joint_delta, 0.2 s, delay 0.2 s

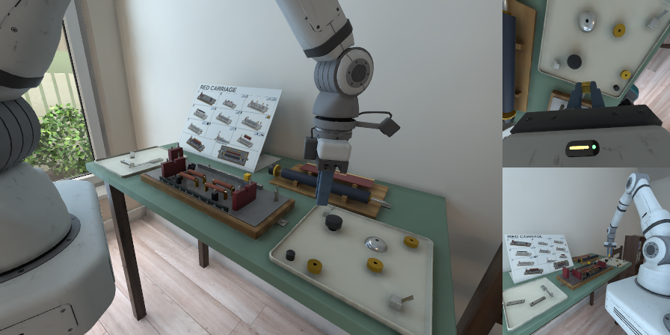R joints 19 29 110 0 41 27, 530 -161 93, 0 0 -100, -72 -70 0, 15. Torso joints 467. Base. Camera 179 -402 307, 55 75 -37, 81 -58 4

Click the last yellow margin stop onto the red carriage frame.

R388451566503488443485
